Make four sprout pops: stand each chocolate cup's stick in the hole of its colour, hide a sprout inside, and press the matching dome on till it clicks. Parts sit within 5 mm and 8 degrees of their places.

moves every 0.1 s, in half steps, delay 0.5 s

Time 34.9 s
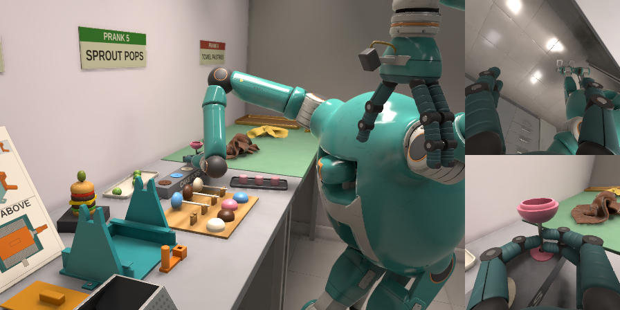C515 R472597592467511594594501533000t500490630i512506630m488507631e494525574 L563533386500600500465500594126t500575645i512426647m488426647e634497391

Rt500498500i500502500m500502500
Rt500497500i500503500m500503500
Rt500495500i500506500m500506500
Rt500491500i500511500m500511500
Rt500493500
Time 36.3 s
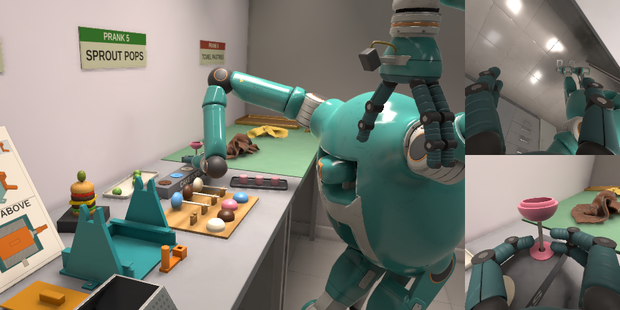C515 R472597592467512594594501533022t500480630i512519631m488519631e494525575 L563533386500600500465500594126t500575645i512426647m488426647e634497391

R510492471
R516486455498498499500e498486464
R519480448494496493500
R517478449489494486500
R514478456483490481500
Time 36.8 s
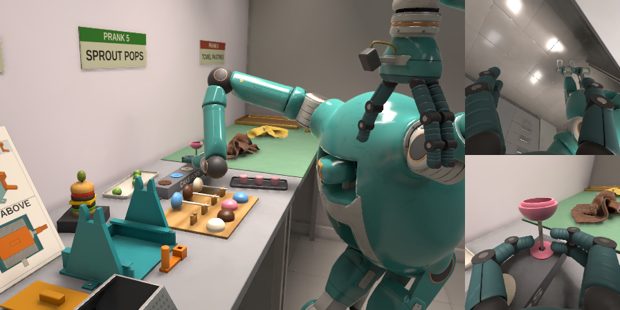C515 R472596590467512594594501533022t500480630i512519631m488519631e493525573 L563533386500600500465500594126t500575645i512426647m488426647e634497391

R510480463479488478500
R509482467476486475500
R507484468475484473500
R507488468475484473500
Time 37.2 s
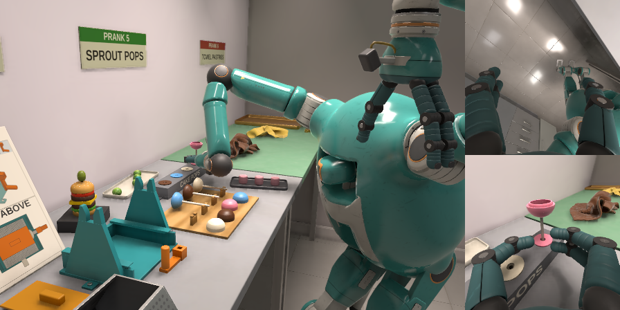C515 R476592578464520591593496537022t500480630i512519631m488519631e494521568 L563533386500600500465500594126t500575645i512426647m488426647e634497391

R507492468476486475500
R507494468474486475500e526476539
R507496468473486473500
R506496466475484473500
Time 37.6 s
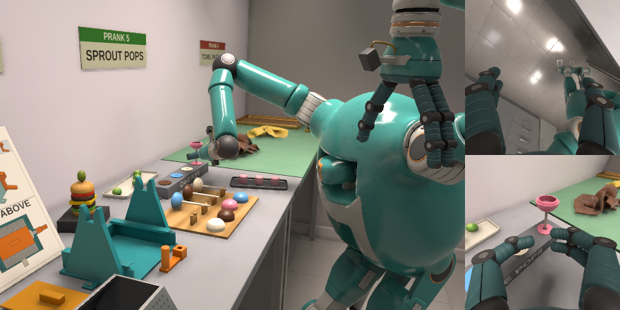C515 R477589572461540583587488547022t500480630i512519631m488519631e499512575 L563533386500600500465500594126t500575645i512426647m488426647e634497391

R506498466475484473500
R506498466476486475500e515512546
R507498468474486475500e514518544
R507498468473484473500
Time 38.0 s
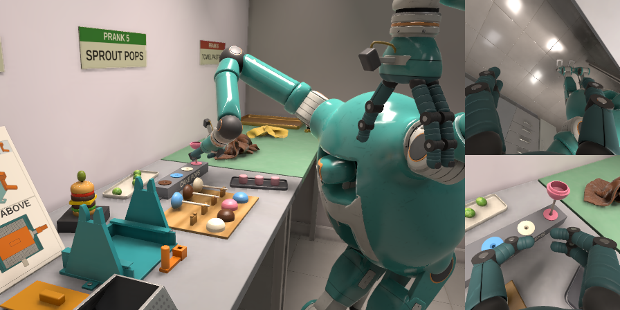C515 R479588564462562569579483559022t500480630i512519631m488519631e504507584 L563532386500600500465500594126t500575645i512426647m488426647e634497391

R505498468475484473500
R504498466476486475500
R506498466476486475500
R507498468473486473500
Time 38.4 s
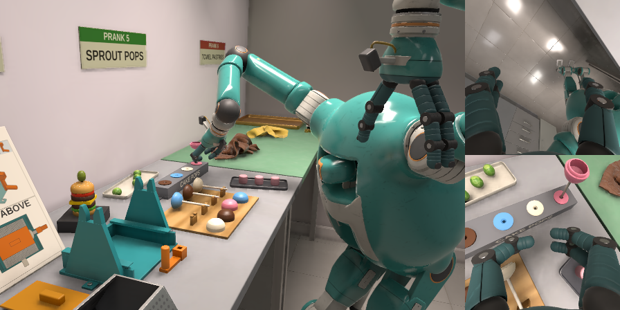C515 R481588556469580551568481571022t500480630i512519631m488519631e508509593 L563533386500600500465500594126t500575645i512426647m488426647e634497391

R505500468473484473500
R505504468475484473500
R505508468475484473500
R505510468476486475500
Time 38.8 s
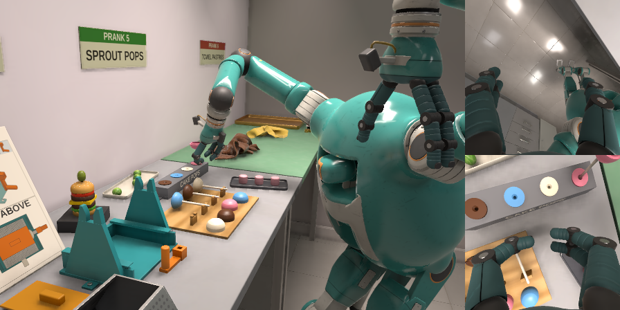C515 R482588548484594529554484583022t500480630i512519631m488519631e510511598 L563533386500600500465500594126t500575645i512426647m488426647e634497391

R503514469476486475500
R505516468479488478500
R505516470482492484500
R503512477489494488500e491500490
